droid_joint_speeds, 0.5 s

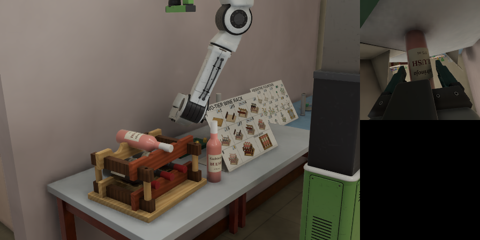R joints -54 25 97 80 -84 -74 -85, 610 -282 94, -38 -75 -54, 89 -46 1, 79. Torso joints 601. Base. Camera -464 1176 619, 65 -71 -27, -74 -67 -3

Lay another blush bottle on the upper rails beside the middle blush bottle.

[0.00, 0.00, 0.00, 0.00, 0.00, 0.00, -0.01, 0.51, 0.000, 0.000, 0.000, 0.000]
